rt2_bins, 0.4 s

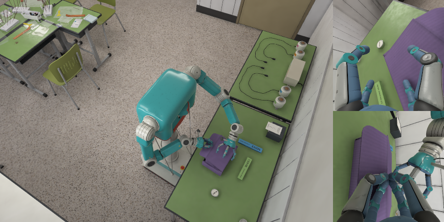R 367 16 913, 78 51 -35, 62 -61 49, 5, tips 0 -9 123, 9 0 124, 0 9 124, -7 0 123. L 490 -17 927, 4 -83 -56, -100 -4 -2, 100, tips 0 57 123, 56 0 123, 0 -57 123, -57 0 123. Base. Camera 523 -735 2501, -32 44 -84, 84 54 -4

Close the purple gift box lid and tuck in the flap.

0 126 129 131 129 127 128 248 128 128 128 128 128 128 128 128 128 127 128 128 128 128 128 128 128 128 52 128 128 128 128 128 128 128 128 128 128 128 128 128 128 128
